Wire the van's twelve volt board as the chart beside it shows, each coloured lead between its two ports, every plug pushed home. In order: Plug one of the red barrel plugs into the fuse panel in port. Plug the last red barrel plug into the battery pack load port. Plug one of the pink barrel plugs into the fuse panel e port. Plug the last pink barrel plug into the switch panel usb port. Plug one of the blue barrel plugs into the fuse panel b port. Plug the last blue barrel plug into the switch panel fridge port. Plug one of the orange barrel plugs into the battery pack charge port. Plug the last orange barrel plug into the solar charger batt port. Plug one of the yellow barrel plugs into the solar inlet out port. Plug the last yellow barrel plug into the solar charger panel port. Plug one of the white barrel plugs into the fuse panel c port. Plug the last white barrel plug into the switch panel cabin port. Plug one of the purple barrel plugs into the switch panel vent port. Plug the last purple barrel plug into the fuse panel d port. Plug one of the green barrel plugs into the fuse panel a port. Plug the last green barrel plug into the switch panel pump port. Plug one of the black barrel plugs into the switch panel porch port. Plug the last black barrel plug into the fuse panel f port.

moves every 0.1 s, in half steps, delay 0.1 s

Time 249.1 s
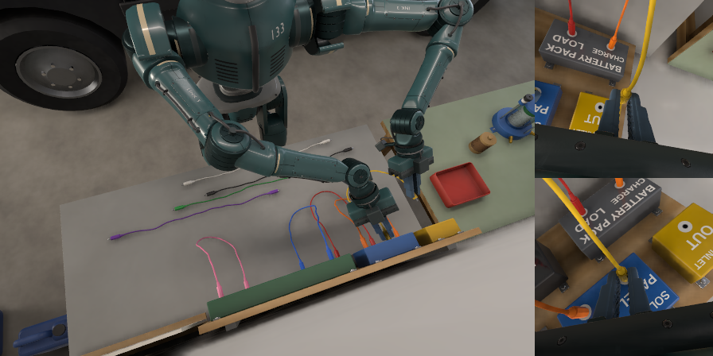C567 R590688292556562445582450527011e487635327 L614688321534571438588500548011e624626421

hold
R499500496
hold
hold
R499500496500500500514
hold
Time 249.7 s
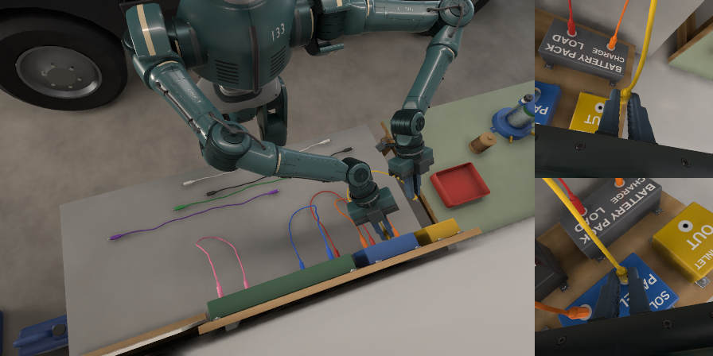C567 R590688292556561444582450527011e487635327 L615688320534571438588500548011e624626420

hold
hold
R497496505
R489488512
R475478520498500501500 L502496499
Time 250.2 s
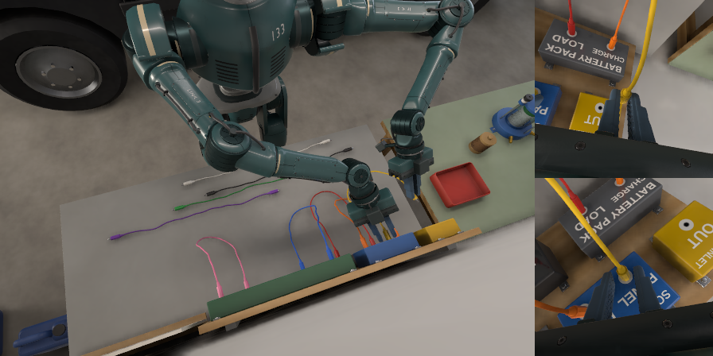C567 R590688292556561444582450527025e486634326 L615688320534571438588500548011e624626420

R462472529498502504500 L503490497500504500500
R450474531496504511500 L507482496500510500500
R440484531495504519500 L512470495498518501500
R441496525495506522500 L515468493498522501500
R449504516495506522500 L518476488500520500500
